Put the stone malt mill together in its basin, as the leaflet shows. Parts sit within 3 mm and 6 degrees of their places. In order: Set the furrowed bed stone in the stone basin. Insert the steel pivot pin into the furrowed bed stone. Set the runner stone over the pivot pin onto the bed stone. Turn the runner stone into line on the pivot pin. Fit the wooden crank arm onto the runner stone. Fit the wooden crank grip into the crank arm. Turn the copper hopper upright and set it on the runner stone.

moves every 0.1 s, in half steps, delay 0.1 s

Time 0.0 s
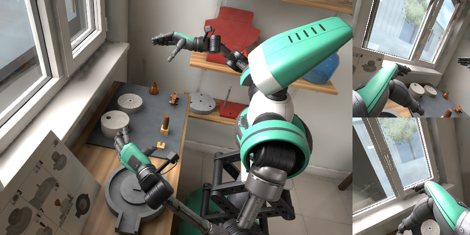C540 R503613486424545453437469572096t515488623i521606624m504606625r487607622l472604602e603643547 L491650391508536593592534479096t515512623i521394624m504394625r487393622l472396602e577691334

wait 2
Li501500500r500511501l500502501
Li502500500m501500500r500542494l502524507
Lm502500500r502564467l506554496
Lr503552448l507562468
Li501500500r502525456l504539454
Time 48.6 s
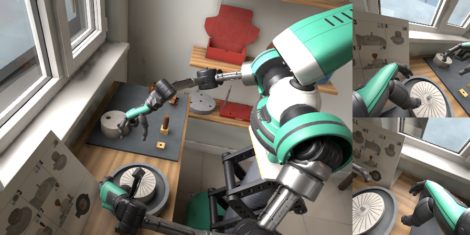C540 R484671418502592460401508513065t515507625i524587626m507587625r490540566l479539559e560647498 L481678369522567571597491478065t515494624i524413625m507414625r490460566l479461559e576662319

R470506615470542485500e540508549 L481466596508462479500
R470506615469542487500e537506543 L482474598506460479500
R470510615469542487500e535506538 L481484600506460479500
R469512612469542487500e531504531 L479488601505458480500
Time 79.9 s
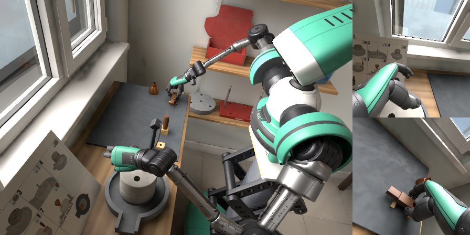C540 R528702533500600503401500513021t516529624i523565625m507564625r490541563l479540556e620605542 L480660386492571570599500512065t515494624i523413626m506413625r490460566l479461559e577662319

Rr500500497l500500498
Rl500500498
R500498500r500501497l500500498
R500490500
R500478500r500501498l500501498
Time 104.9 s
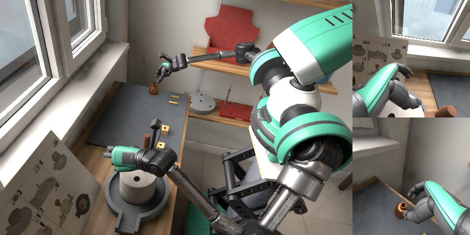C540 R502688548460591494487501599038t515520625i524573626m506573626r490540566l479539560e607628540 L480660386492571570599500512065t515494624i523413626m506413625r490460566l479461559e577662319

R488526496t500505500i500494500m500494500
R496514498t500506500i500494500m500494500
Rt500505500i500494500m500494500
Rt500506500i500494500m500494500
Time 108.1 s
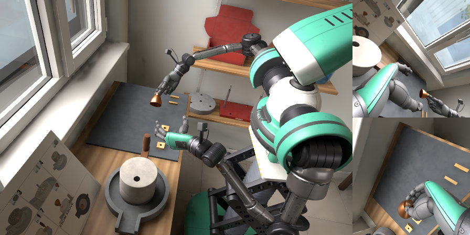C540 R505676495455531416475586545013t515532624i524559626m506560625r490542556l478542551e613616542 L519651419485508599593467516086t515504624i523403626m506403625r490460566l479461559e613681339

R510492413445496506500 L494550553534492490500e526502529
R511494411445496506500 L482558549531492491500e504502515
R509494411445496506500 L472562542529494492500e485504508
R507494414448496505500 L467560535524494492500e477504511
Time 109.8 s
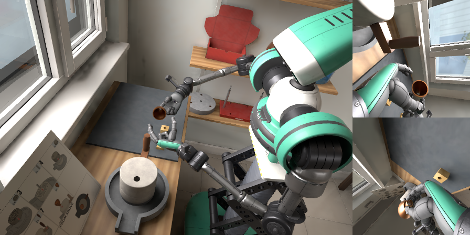C540 R509670461460464416467591477013t515532624i524559626m506560625r490542556l478542551e614641536 L511671436475471592587451509086t515504624i523403626m506403625r490460566l479461559e614683348

L489488544503504499500
L487484549503504499500i500504500m500505500
L488488541t500495500i500504500m500505500
L494492526t500495500m500505500
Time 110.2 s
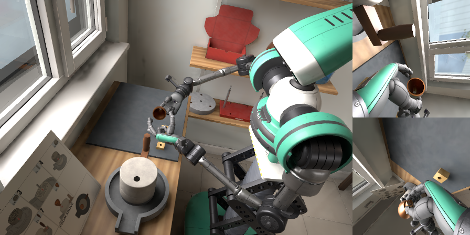C540 R509670461460464416467591477013t515532624i524559626m506560625r490542556l478542551e614641536 L509669444477470592587451506075t515498624i523407626m506408625r490460566l479461559e610684354

L498496513t500495500i500504500m500505500
Lt500495500i500504500m500505500
L500498500t500495500m500505500
Lt500495500i500504500m500505500
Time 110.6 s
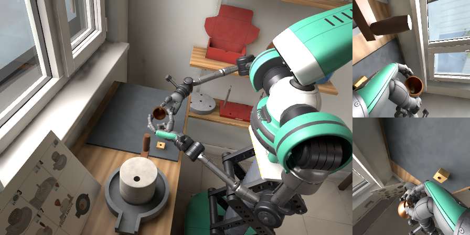C540 R509670461460464416467591477013t515532624i524559626m506560625r490542556l478542551e614641536 L508668447477470592587451506064t515492624i523412626m506415625r490460566l479461559e610684358

Ri498492497r500501500 Lt500496500i500504500m500505500
Lt500496500i500504500m500505500
Lt500496500i500504500m501500500
Lt500501500i500504500m500499500
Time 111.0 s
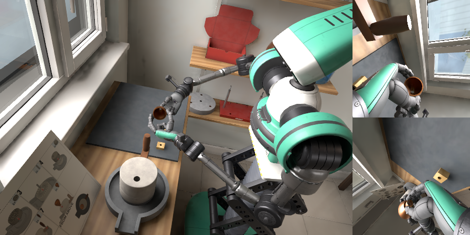C540 R509670461460464416467591477013t515532624i524559625m506560625r490543556l478542551e614641536 L508668447477470592587451506055t516488624i523417626m506419626r490460566l479461559e610684358

Li500504500
Lt499498500i501500500m500502500
Lt500492499i500502499m500504499r500500499l500500499
Lt500486499i500505500m500507499r500500497l500500497
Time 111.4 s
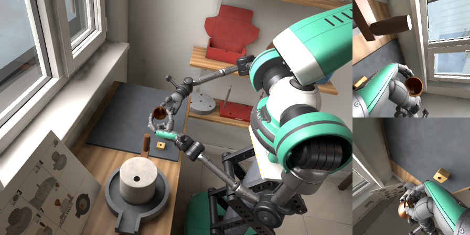C540 R509670461460464416467591476013t515532624i524559625m506560625r490543556l478542551e614641536 L508668447477470592587451506055t515489624i523419626m506418625r490460566l479461559e610684358

Lt501485498i499507499m500508498
R500500500t501508498i499495498m500497499 Lt501485498i499508499m500509498r500500497
Rt500503499i500498499m500499499 Li499509499r500500497l501499498
Rt500499500i500501500m500501500 Ll501499498
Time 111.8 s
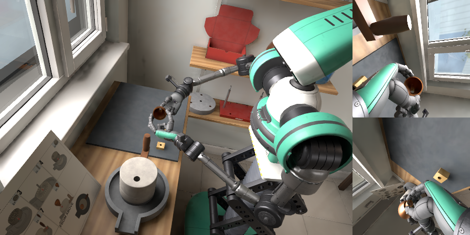C540 R509670461460464416467591476014t515531624i524559625m506560625r490543556l478542551e614641536 L508668447477470592587451506052t515486624i523419625m506419625r490460562l479461556e610684358

Rt500499500i500501500 Lm500508499r500500497l501499498
Rt500498500i500502500m500502500 Li500508500r500499497l500500498
Rt500498500i500502500m500503500
Rt500494500i500507500m500507500r500499501l500499501 Lr500499498l500500498
Rt500490500i500512500m500511500r500498504
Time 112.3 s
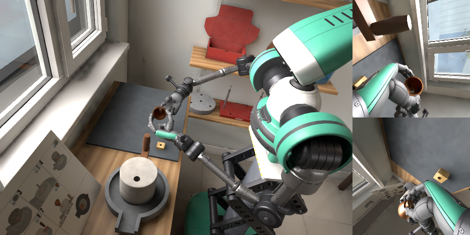C540 R509670461460464416467591476019t515529624i524562625m506563625r490543556l478542551e614642536 L508668447477470592587451506052t515486624i524419626m506419625r490459558l479460553e610684358

Rt500485500i500516500m500515500r500499504l500499504
Rt501490500r500499507 Li499508499r500499498l500499499
Rl501499506
Rr500499505
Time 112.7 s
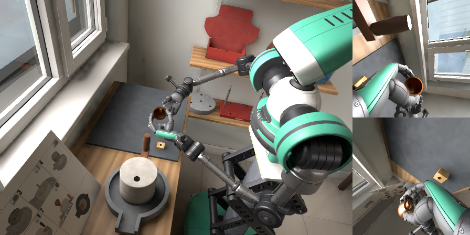C540 R509670461460464416467591476048t515515624i524578626m506578625r490541562l478540555e614642536 L508668447477470592587451506052t515486624i524419626m506419625r490459557l478459552e610684358

Rl501499504 Lr499498499l500499499
Rl500500502
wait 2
R502500501
R504502511 L498498495
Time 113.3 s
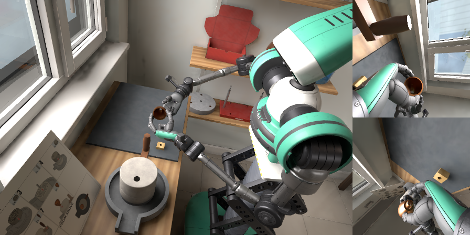C540 R509670461460464416467591477050t515514624i524579625m506579625r490540566l479539559e614641536 L508668447477470592587451506052t515486624i524420626m506419625r490457556l478458550e610684358

R504504522502500501500e512502499 L498492486
R504506536513500504500e513492504 L497472474495500502500
R505506540526500506500e510472512 L496450462490500502500e493500479
R499502538537502512500e501448521 L495422457486502502500e470496462
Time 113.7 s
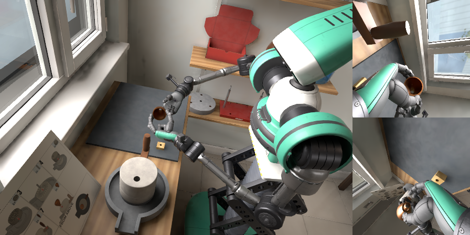C540 R510671466460466415466592480050t515514624i524579625m506579625r490540566l479539559e616641536 L508666444477471593587451507052t515486624i524420626m506419625r490457556l478458550e610684356

R496496530541502512500e494436521 L493402456481502502500e443490449
R496494522543502512500e490430520 L489394454477500502500e430486456
R496494518545502513500 L489396450476500504500
R496494516545502513500 L488400443471502504500
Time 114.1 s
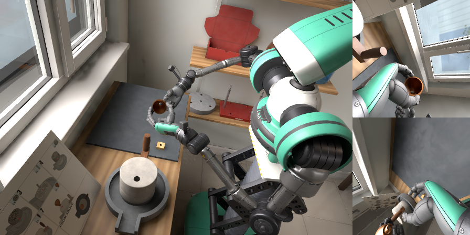C540 R509672472461488409458591506050t515514624i524579625m506579625r490540566l479539559e615629540 L506648435477483596587453512052t515486624i524420626m506419625r490457556l478458550e600682348

R496492513543502512500 L488410434464502504500
R495490511543502512500 L485422419459502506500
R496490509545502513500 L483436409453502505500
R495490511545502513500 L481452399448504505500
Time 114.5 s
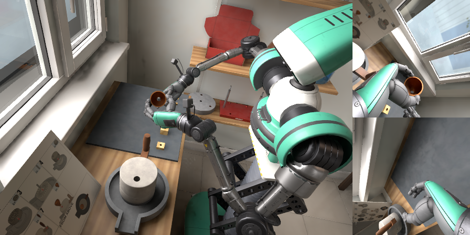C540 R508672475460513409450580533050t515514624i524579625m506579625r490540566l479539559e614619542 L503631422478506597589460522052t515486624i524420626m506419625r490457556l478458550e583676339

R495492511545502513500 L480468396445504506500e448426416
R495492511545502513500 L480488396445504506500
R494492508545502513500 L479502398445502506500
R494492508543502512500 L481524403448502505500
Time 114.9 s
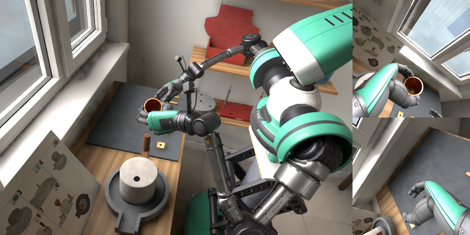C540 R507671477458534416445564554050t515514624i524579625m506579625r490540566l479539559e614616542 L500625403479536591591472532052t515486624i524420626m506419625r490457556l478458550e572661323

R495492506543502512500 L483546413453502505500
R495492506545502513500 L486568426460502505500
R495492506545502513500 L488584438467502504500
R496494507545502513500 L490592448471500504500
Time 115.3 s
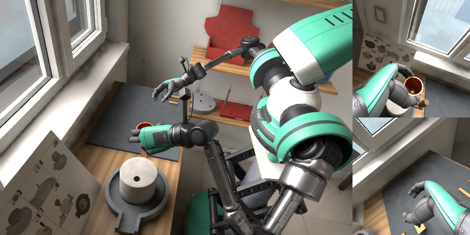C540 R506670479453554430440539570050t515514624i524579625m506579625r490540566l479539559e613621542 L496632383479565573592488537052t515486624i524420626m506419625r490457556l478458550e577655311

R497494505543502512500 L491592455476500504500
R496496503535502511500 L495580466480500504500
R496498503527502509500 L495562475486500502500
L498534486
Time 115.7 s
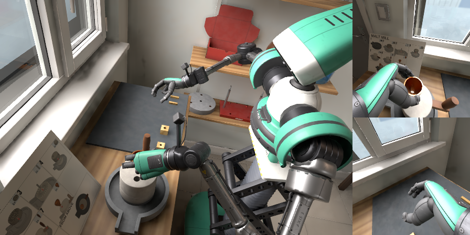C540 R505670481446568450439510579050t515514624i524579625m506579625r490540566l479539559e611628540 L494651372478577559593498538052t515486624i524420626m506419625r490457556l478458550e588655306

L500510496497500501500
hold
R500500500500500500500 L500498500
L500500500
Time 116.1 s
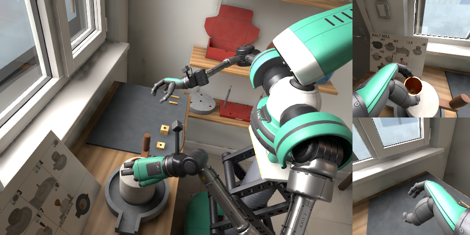C540 R504670482444570457439501580050t515514624i524579625m506579625r490540566l479539559e610630539 L494658370477580556593500537052t515486624i524420626m506419625r490457556l478458550e590656305

L497504501501500498500
L497506501502500496500
L496508500503500495500
L496508503503500495500t502485498
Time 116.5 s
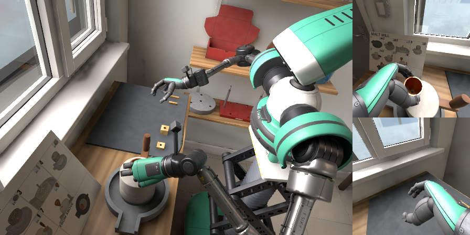C540 R504670482444570457439501580050t515514624i524579625m506579625r490540566l479539559e610631539 L494659370479580556593499537052t515486624i524420626m506419625r490457556l478458550e589656305

L499508502
L500508500
L500510500
L500510500
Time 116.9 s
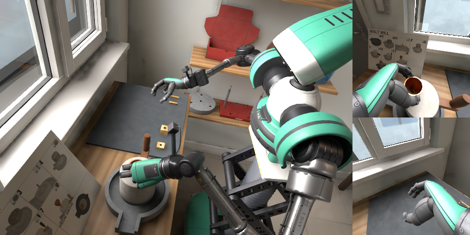C540 R504670482444570457439501580050t515514624i524579625m506579625r490540566l479539559e610631539 L493660370480580557593496537052t516486624i524420626m506419625r490457556l478458550e589656306

L500510500
L500510500
L500510500
L500510500
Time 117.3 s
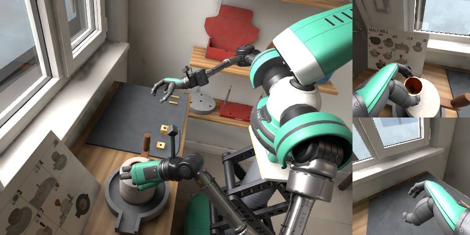C540 R504670482444570457439501580050t515514624i524579625m506579625r490540566l479539559e610631539 L493663370480580557593496537052t516486624i524420626m506419625r490457556l478458550e590657306

L500510500
L500510500
L500510500
L502508501
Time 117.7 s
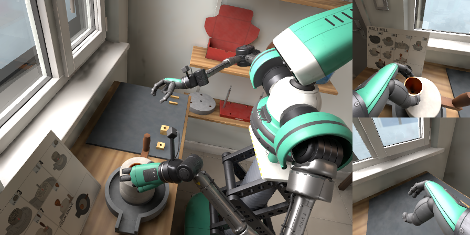C540 R504670482444570457439501580050t515514624i524579625m506579625r490540566l479539559e610631539 L493665370480580557593496537052t516486624i524420626m506419625r490457556l478458550e591658306

hold
L500498500
hold
hold
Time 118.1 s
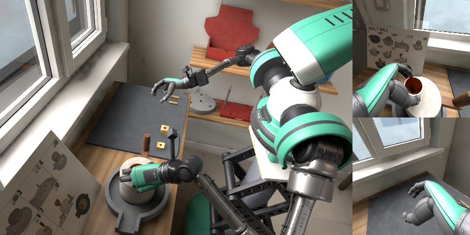C540 R504670482444570457439501580050t515514624i524579625m506579625r490540566l479539559e610631539 L493665370480580557593496537052t516486624i524420626m506420625r490457556l478458550e591658306

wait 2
L500500500
Lt500490499i499505499m500505499
Lt500497500i500502500m500502500
Lt500501500i500499500m500499500
Lt500501500i500498500m500498500
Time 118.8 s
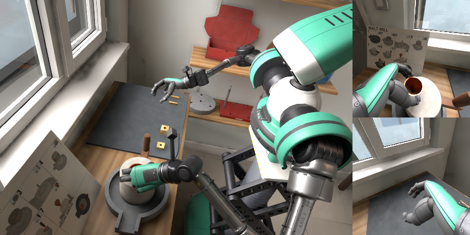C540 R504670482444570457439501580050t515514624i524579625m506579625r490540566l479539559e610631539 L493666370480580557593496537053t516487624i524419625m506419625r490457556l478458550e591658306

Lt500501500i500498500m500498500
Lt500502500i500497500m500497500
Lt500506500i500494500m500494500r500501502l500501501
Lt500512500i500489500m500489500r500502504l500501503
Lt499511500i500490500m500490500r501504505l501502506
Lr500502506l501501504
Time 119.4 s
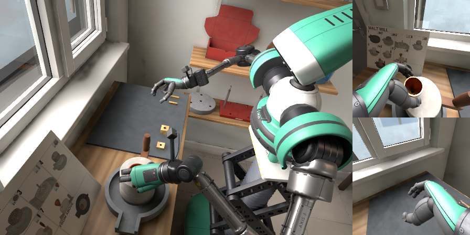C540 R504670482444570457439501580050t515514624i524579625m506579625r490540566l479539559e610631539 L493666370480580557593496537067t516494624i524411626m506412625r490458557l478459552e591658306

Lr500501504
Ll500500502
Lr500500502
Lr500500502
L501496498r500500502l500500502
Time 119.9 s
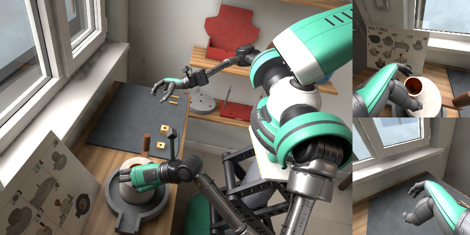C540 R504670482444570457439501580050t515514624i524579625m506579625r490540566l479539559e610631539 L493666370480580557593496537081t515502624i524405626m507405625r490460564l478460557e591658306

L504486491r500500502
L507474481
L511460470l501500501
L512448462
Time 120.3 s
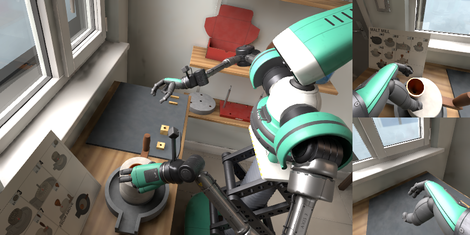C540 R504670482444570457439501580050t515514624i524579625m506579625r490540566l479539559e610631539 L494662367480580557593496537081t515502624i524405625m507405625r490460566l478460559e592656305

L517440457l501501501
L517440457
L513446460
L511456470
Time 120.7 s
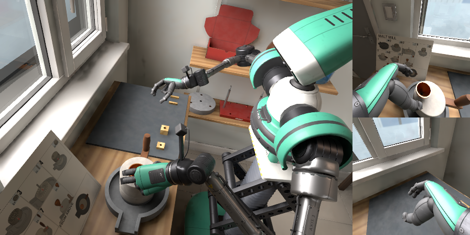C540 R504670482444570456439501580050t515514624i524579625m506579625r490540566l479539559e610631539 L497650359480580557593497537081t515502624i524405625m507405625r490460566l479461560e594651300

L506474483
hold
hold
L500500500
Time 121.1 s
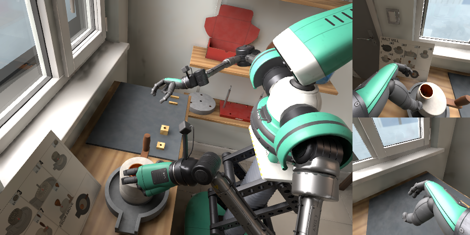C540 R504670482444570457439501580050t515514624i524579625m506579625r490540566l479539559e610631539 L498646356480580557593496537081t515502624i524405625m506405625r490460566l479461560e595648298

hold
hold
hold
hold
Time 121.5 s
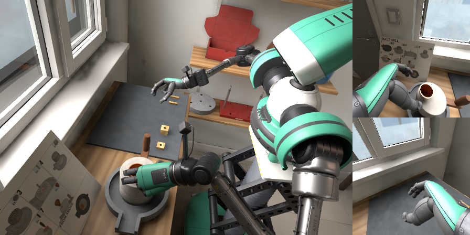C540 R504670482444570457439501580050t515514624i524579625m506579625r490540566l479539559e610631539 L498646356480580557593496537081t515502624i524405625m507405625r490460566l479461560e595648298

hold
hold
hold
hold
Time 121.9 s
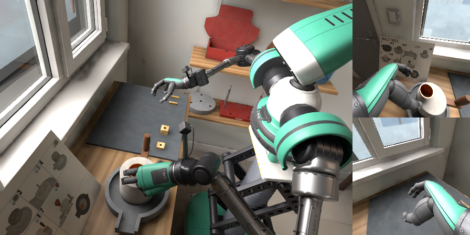C540 R504670482444570457439501580050t515514624i524579625m506579625r490540566l479539559e610631539 L498646356480580557593496537081t515502624i524405625m506405625r490460566l479461560e595648298

done
